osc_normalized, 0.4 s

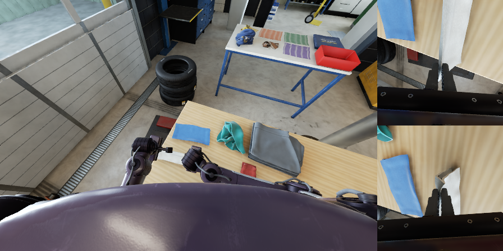R 330 -32 923, 32 -8 -94, -91 23 -33, 4. L 381 157 925, 32 -7 -94, -92 23 -33, 6. Base. Head 0 58. Camera 122 1 1580, 53 0 -85, 0 -100 0

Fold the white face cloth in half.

[0.317, -0.108, 0.025, -0.037, -0.106, 0.062, 1.00, 0.254, -0.088, 0.025, -0.029, -0.114, 0.048, 0.87, 0.000, 0.000, 0.000, 0.000, 0.000]
